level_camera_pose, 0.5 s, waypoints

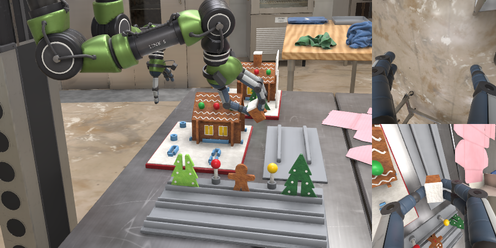R 151 320 974, 63 77 4, 73 -58 -37, 21, tips 0 -19 145, 12 19 146, -12 18 147. L -111 475 1719, 15 92 36, -35 39 -85, 126, tips 0 75 145, 12 -74 147, -12 -74 147. Base. Camera 1334, -1 35 94, 100 3 0
R538580493563577504573442463021t500500500i500500500m500500500 L472619680515592536465539415126t500500500i500500500m500500500 B500500500

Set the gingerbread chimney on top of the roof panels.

R533575500569572509566433534006t500510496i500492497m500491497
